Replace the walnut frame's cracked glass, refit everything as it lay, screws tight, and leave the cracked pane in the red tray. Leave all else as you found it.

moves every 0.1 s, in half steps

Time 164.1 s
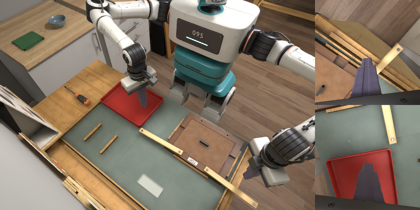C554 R483676379504600497419501442000e438605445 L574679307496600502509503400000e640614345

R558506470498486499500 L482502571500580507500e521500512
R558506470498486499500 L481502568500578507500
R559506468498486499500 L484500564500572507500
R559504468497484498500 L487500550499556504500
R558504470497484498500 L491500533500540503500
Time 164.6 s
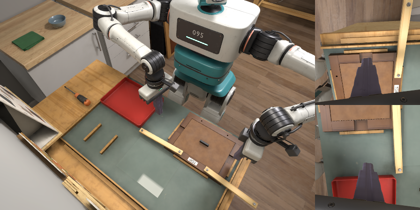C554 R500677370506600496428501430000e447606432 L570679323493600504447500415000e644615347

R558506470498486499500 L494500518500522503500
R559506468498486499500
R559506468496486499500e544498462
R558506470496486499500
R553504474498486499500
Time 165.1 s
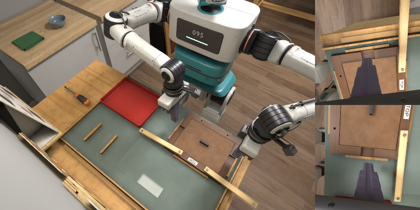C554 R516679362507600495439500421000e459607421 L569679325492600505441500419000e645615347

R543504477498490499500
R524502487498494499500
R508500496
R500500500
hold
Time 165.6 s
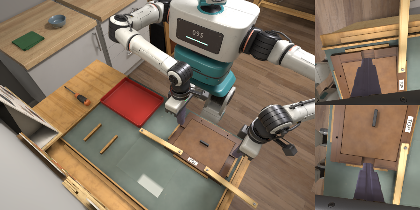C554 R521679360508600495442500419000e464608417 L569679325492600505442500419000e645615347

R498504499 L500504500
R498520499 L500520500
R498540499 L499540502
R500550500 L497550500
R500550500 L497550500
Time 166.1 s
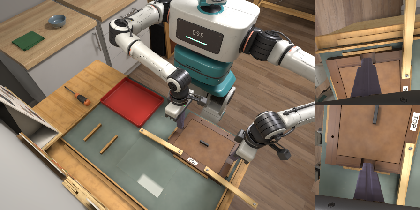C554 R521688359508600495442500419000e463611416 L569688325493600505442500419000e645617347

R500538500 L497538500
R500526500 L500524500
R500520500 L500518500
R500516500 L500516500
R500510500 L500510500
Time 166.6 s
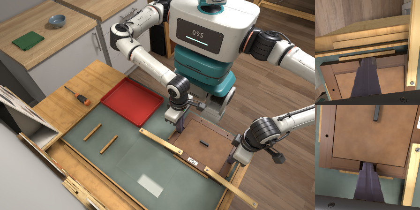C554 R521694359508600495442500419000e463615416 L569694325492600505442500419000e644619347

L500504500
hold
hold
R501502498 L496502502
R505502496 L495502504
R509502494 L494502505e492492497
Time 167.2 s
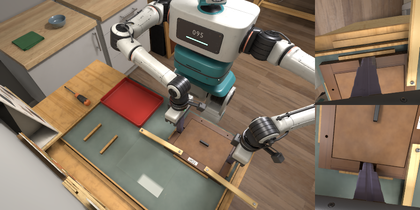C554 R521694359507600495442500419000e464616415 L568694325493600505442500419000e644619346

R509502494 L494504505
R505502496500500503500 L494502505500500497500
R505502496500500503500
R505502496502500501500 L495502504498500499500
R505500496503500502500 L495500504497502498500
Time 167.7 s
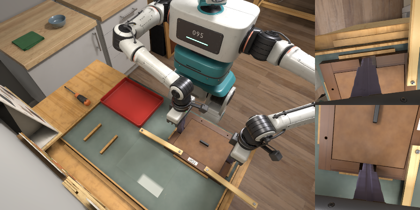C554 R521694359504600497441500419000e466615414 L568694325496600503442500419000e642617346

R505500496502500504500 L495500504498502496500
R505498496500500503500 L495500504500500497500
R505494496 L495496504
R505490496 L495492504
R507488497 L493488503
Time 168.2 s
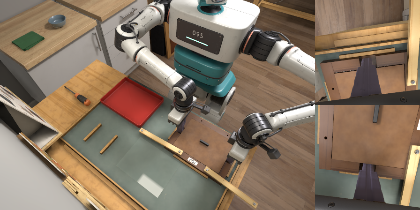C554 R521693359501600499441500419000e469614413 L568693325498600501442500419000e641617345

R507486497 L493486503
R507480497 L495480504
R505474496 L495476504
R505472496 L495472504
R507472497 L495472504
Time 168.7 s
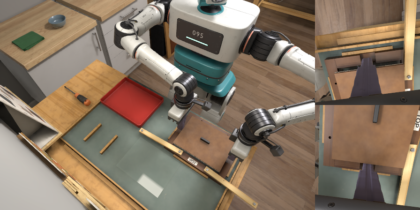C554 R521689359501600499441500419000e468612414 L568689326498600501442500419000e641616345

R507482497 L494482501
R506492495
L495498504
L495498504
R504496498 L490498503
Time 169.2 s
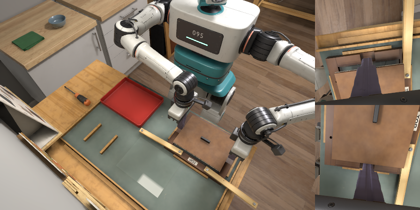C554 R521687359501600499441500419000e469611414 L568687325498600501442500419000e641615345

R486496492 L474498499
R463498486 L453498494
R439498482 L429498489
R422498479 L412498486
R411498476 L401498484e409480470
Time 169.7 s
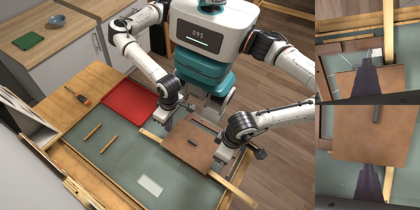C554 R505687355502600499441500419000e462612417 L552687322499600502442501419000e628613339

R409498477 L397498483
R407498476 L397496483
R407498476498498499500 L398498484
R413496477 L401498484
R420496478 L410498485
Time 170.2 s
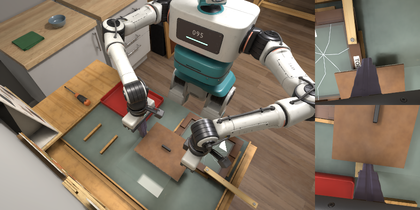C554 R480687350502600499442500419000e455614422 L527687316499600502442501419000e602611334

R437498482 L426496490
R458498487 L447498495
R481498492 L470496498
hold
hold
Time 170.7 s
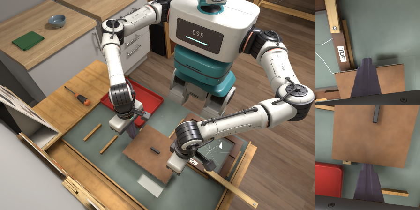C554 R471687348502600499442500419000e455615422 L518687314499600502442500419000e591612335

L495498504500500503500
R502498494 L492498501
R493500483 L482500487e480496503
R483502468 L471502472
R476506458 L465504463
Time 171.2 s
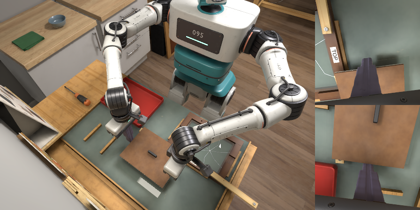C554 R468687343502600499442500419000e457616420 L515687310498600502442500418000e587612336

R476512458498500499500 L464512465
R485524472 L475524477
R496534485498500499500 L484534491
R500530493 L491528499
R503520495 L493520503
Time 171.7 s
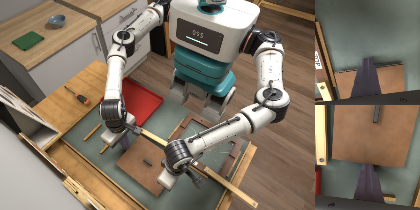C554 R464694339502600499441500419000e465622414 L511694305498600502442500419000e579617337

R505514496 L495514504
R505512496 L496512502
R503506500 L497506500
R498500503500500500500 L501500498500502500500
R494498505 L505498496
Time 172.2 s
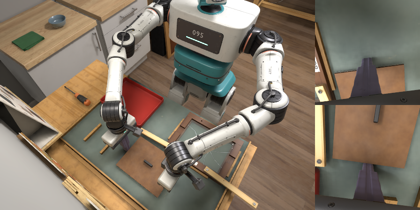C554 R464696339502600499441500419000e464623415 L511697305499600501441500419000e579619337

R491494506500500503540 L507494493498500499517
R495476504500500503540 L505476496
R499456502500502500540 L503454500e506472502
R508438503501506498540 L509438504500506500500e512462501
R517432507501514498536 L520434507500514500500
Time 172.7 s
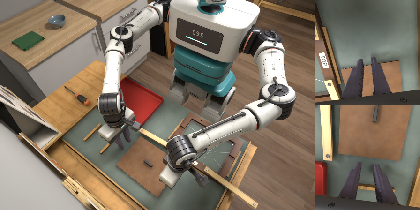C554 R464686340501600499438500421038e463618416 L513686304499600500439500421017e581614337

R534456514500526500500 L535456513500526500500
R543482518500536500500 L547482516500538500500
R549496520501542498500 L553496518500542500500
R551498521501544498500 L554496517500542500500
R553498523501544498500e493478510 L556496518500542500500
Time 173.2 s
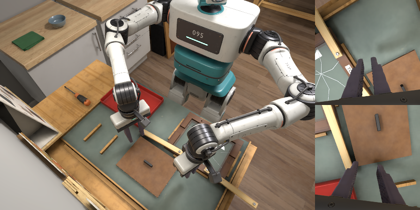C554 R475681345501600499417500445042e459613419 L525681308499600500417499445017e597610335

R551498521501542498500e497478508 L555498519500542500500
R551496521501542498500e498488503 L555498519501542498500
R551498521501544498500 L556498518501544498500
R551498521500544500500 L556498518500544500500
R551498521500544500500 L555498519500542500500e556496511
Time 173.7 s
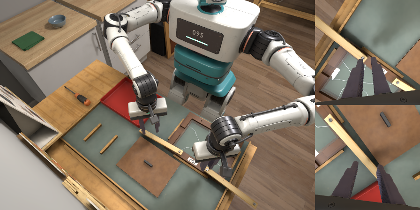C554 R491680351501600498401501487042e458608420 L542680314499600500401499488017e614611335

R551496521501542498500 L555496519500542500500e555498512
R551498521501542498500 L553496518500542500500
R551498521501544498500 L556498518501542498500
R551498521503544500500 L556498518501542498500
R551498521501542498500 L555498519500542500500
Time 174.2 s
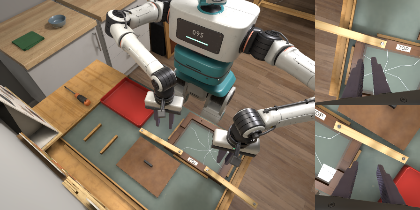C554 R505680357501600499404501528042e461604420 L558680319499600500404499528017e629612340

R551498521501542498500 L553498518500542500500
R545496520501540498500 L549496518500538500500
R540498516500534500500 L543498516500534500500
R531498512500524500500 L532500510501526498500
R519498508501518498500 L523500506501516498500
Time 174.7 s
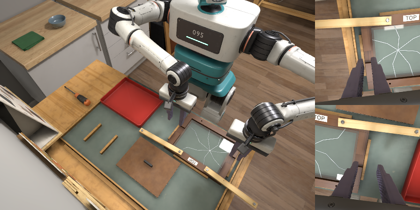C554 R516679362501600499418501556042e465601418 L569679323499600501418499557017e641615345

R509500504 L510498503500508500500
hold
R500500500500500500500 L500500500
hold
R500504500 L499504502
R500520500 L500522500
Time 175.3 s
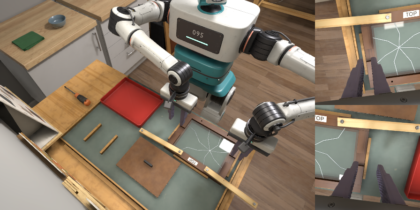C554 R517680362501600499419502559042e466601418 L570680324499600500419499558017e643616346

R500540500 L501542498
R498552499 L503552500
R499554502 L503552500e500506500
R499540502 L501540498
R500526500 L498526499
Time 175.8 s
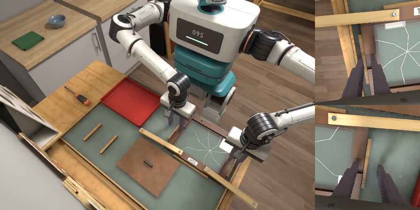C554 R516692362501600499419502559042e465607416 L571692323499600501419499558017e643618346

R500520500 L500520500
R500516500 L500516500
R500510500 L500510500
hold
hold
R501502498 L496504502
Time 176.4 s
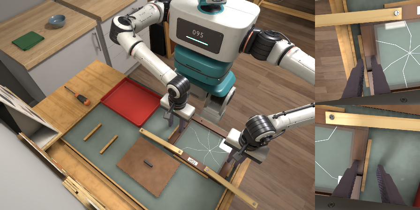C554 R516695362501600499419502559042e465609416 L571695323499600500419499558017e643619346

R505502496 L494504505
R506502495 L493504507
R506502495 L494502505
R505498496 L495498504
R505492496 L495492504
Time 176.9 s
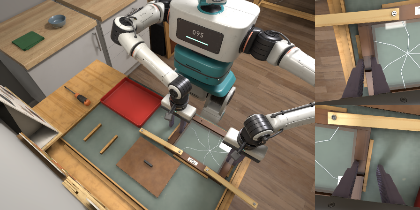C554 R517695362501600499419501559041e467609415 L570695324499600500419499558016e642619345

R505486496 L495486504502500501500
R505482496 L496482502
R505478496 L496478502
R505472496 L496474502
R504466498 L495468504
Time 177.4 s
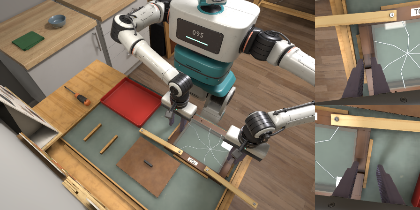C554 R517690362500600500419500559041e467607416 L570690324500600500419499558016e642618345

R504466498 L495468504
R505478496 L496480502
L496492502
L496496502
hold
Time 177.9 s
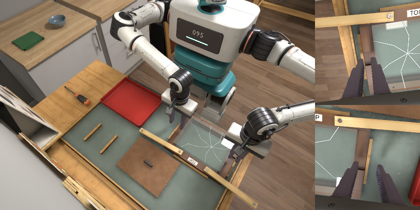C554 R517686362500600500419500559041e467604416 L570686324500600500419499558016e642617345

R503496500 L494498505
R487496511 L478498517
R467498526 L456498530
R441498542 L432496547e453482476
R425496554e430484561 L416496560e433476470
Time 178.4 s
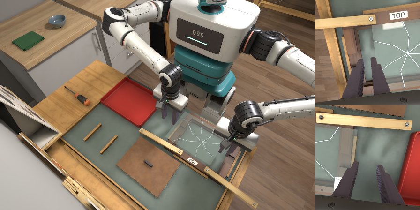C554 R507686369500600499419501559041e459603422 L559686331500600500419499558016e636615342

R414496562 L407496569e419478469
R411496567 L402498573e408482471
R410498568 L401498574e401484477
R408498567 L401498574e394486484
R408496567 L399496573e391486491
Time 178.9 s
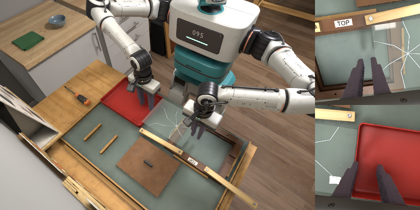C554 R482686388501600499419501559041e439601445 L534686350500600500419500558016e610610335

R408496567 L399496573e391492498
R408498567 L400498576e389494507
R408498567 L401498574e390492517
R408496567 L399496573e390494527
R410496568 L399496573e391498536
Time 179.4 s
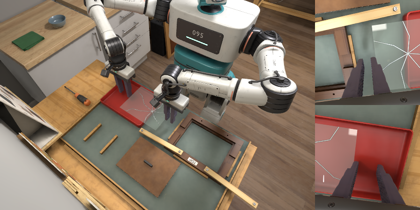C554 R455686407501600499419501559041e429605474 L508686369501600500419500558016e579608338

R416498563 L406496570e405504538
R423498556 L416496563e418504540
R441498542 L432498550e438502535
R460498528 L453498535
R482498514 L473496520
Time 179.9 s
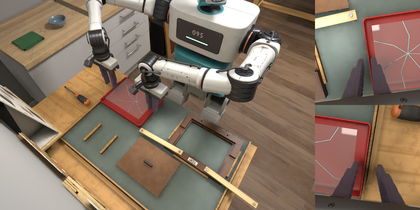C554 R438686419501600499419501559041e428610493 L491686381500600500419500558016e558609348

hold
hold
hold
R503512495 L493512503
R503526495 L493526500
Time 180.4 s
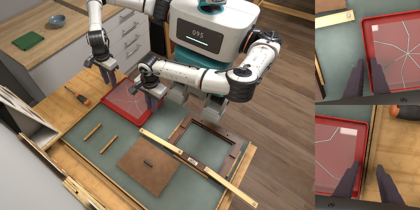C554 R438688419500600500419501559041e428611494 L490688382500600500419500558016e557609349

R503532495 L493532500
R503530495 L495530504
R504524498 L495524504
R504518498 L495518504
R505512496 L495512504
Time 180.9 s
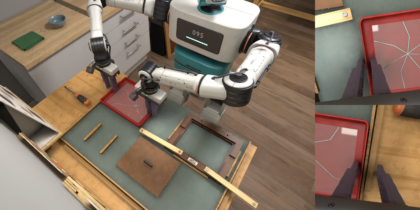C554 R438695419501600500419501559041e427613493 L490695381500600500419500558016e556614348

R503510495 L495508504
R501506498 L499504502
R499500502 L500500500
R496500502 L504500498
R495496504 L505496496
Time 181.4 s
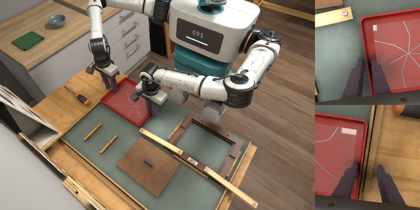C554 R437696420501600499419502559042e427614493 L491696381499600501419499558017e557615348

R496478502 L504478498e506482499
R498458499500500500460 L501458498500500500483e507472500
R501442498500498500460 L501442496e506470502
R503438492500494500460 L504438491500496500500e510470500
R509458470500484500500 L508458471501482498500e520478492
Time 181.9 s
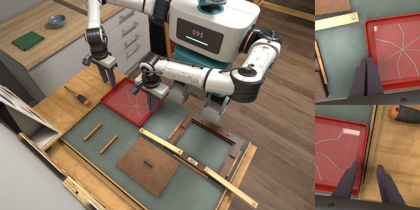C554 R438683418501600498417502556036e428611494 L491683379498600501417498556000e559608347

R517484448500472500500 L513484450501470498500
R521500436500464500475 L517500438501464498500
R523502430500462500500 L519504432500462500500
R522502427499460502500e506484423 L520504431500460500500
R523502426499458502500e510486424 L520502431500460500500
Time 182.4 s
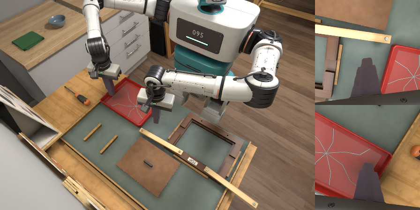C554 R443682400501600499403501523000e428606475 L496683361499600501403498523000e569608342

R524504429497460500500 L520502431500460500500
R524504429497460500500 L520504431501460498500
R522502427499460502500 L519504432501460498500e523496492
R522502427500460500500 L519502432498460499500e525494493
R524502429498460499500 L520502431498460499500
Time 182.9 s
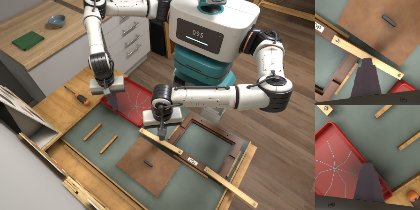C554 R450683380501600500401501484000e433606455 L502683342499600501401499484000e577608339

R524502429497460500500 L520504431500460500500
R522504427497460500500 L518502429500460500500
R522502427497460500500 L519502432500460500500
R521504429499460502500 L519504432500460500500
R522502427499460502500 L520504431498460499500e508500499
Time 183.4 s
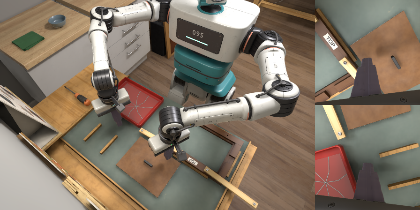C554 R456684360501600500415501448000e443610436 L507684323499600501415500447000e581610337

R524502429497458500500 L520502431498458499500
R523502430497460500500 L516500433500460500500
R519502435499464502500 L517502438500464500500
R518502444499470502500 L515504447500470500500
R512502459497478500500 L512502462500478500500
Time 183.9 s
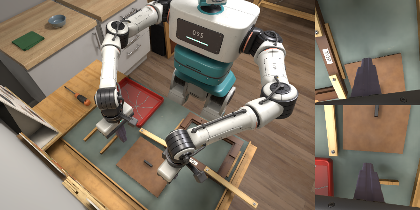C554 R462685342502600500437501422000e459615419 L512685306498600502438500422000e581612337

R505500472497484500500 L506500475498486499500
R503500485 L502500487498492499500
R502500494499498502500
L500500500
hold
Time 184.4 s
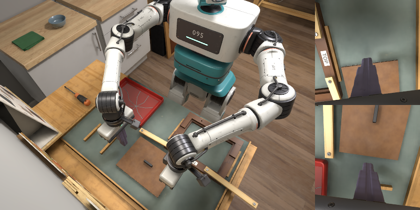C554 R463685340501600499441500419000e464616415 L513685304499600501442500419000e580613337

R499502502 L500502500
R500518500 L497518500
R501536498 L497534500
R501538498 L497538500
R500532500 L497532500e497510500
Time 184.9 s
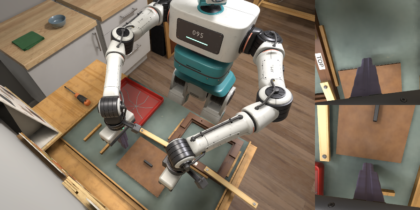C554 R463692339501600499441500419000e464619415 L512692304499600501442500419000e580616337

R500526500 L499524502e497504500
R500522500 L500520500
R500520500 L500520500
R501518498 L500518500
L500510500
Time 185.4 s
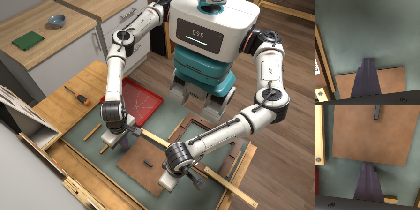C554 R463697339501600499441500419000e464622415 L512697304499600501442500419000e579618337

L500504500
R500504500
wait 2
R504504498 L498504503
R508504496 L494504505
R510504493 L490504507
R513502492 L490504507
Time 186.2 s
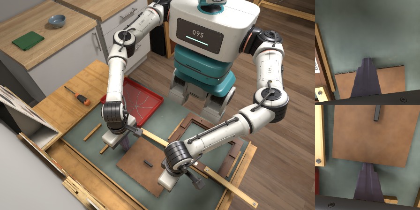C554 R464697339500600499441500419000e465622414 L511697305499600500442500419000e578618337

R509498494 L491498506
R506492495 L495492504
R506486495 L495486504
R508480496 L495480504
R507470497 L494470505
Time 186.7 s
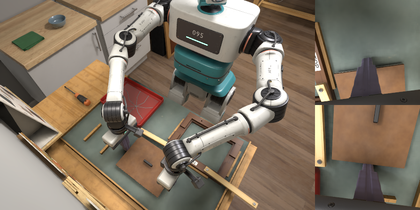C554 R464695338500600500441500419000e466621414 L511695305500600501442500419000e578617337

R507460497 L492460504
R507458497 L494458505
R508464496 L494462505
R508476496 L495476504
hold
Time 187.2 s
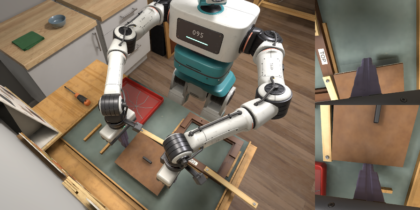C554 R464686339500600500441500419000e466617414 L511686305500600500442500419000e578613337

hold
hold
R525498503 L512496514e523488495
R548498512 L535498520e550484489
R571496518 L558496526e574486486
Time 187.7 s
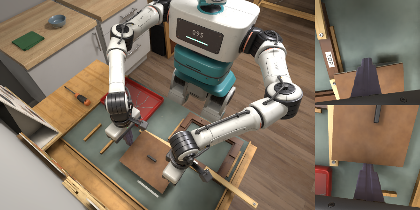C554 R470687341500600499441500419000e464616415 L517687307500600500442500419000e584612336

R584496523 L573496532e591486489
R594498527 L581498535
R597498529e499478504 L584498537
R600496529 L584496537
R600496529 L587498537
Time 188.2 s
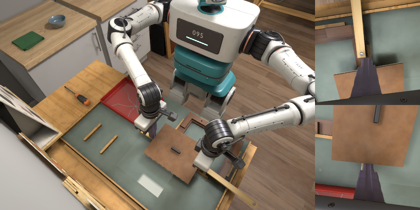C554 R494687349499600499441499419000e462611417 L541687315499600500442499419000e610610335

R600496529 L587498537
R600498529 L584498537e589502524
R594498527 L581498535
R586498524 L574498533
R571496518 L558498526
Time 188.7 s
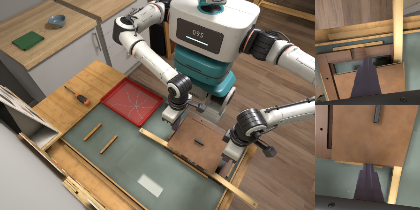C554 R517687357499600500441499419000e468608414 L564687324499600500442500419000e635612342

R552496513 L538496519
R531498505 L516498512
hold
hold
L494498505
R508498496
